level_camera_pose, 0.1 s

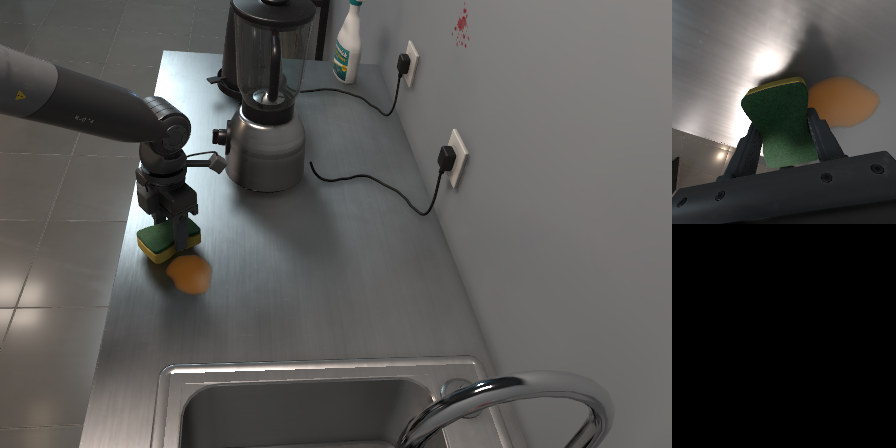R -200 714 740, 1 100 0, 72 0 -70, 52. Camera 751, 9 66 75, 99 -13 0
R450679435501600500572500430052

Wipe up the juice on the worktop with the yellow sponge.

R450682435501600500572500430051
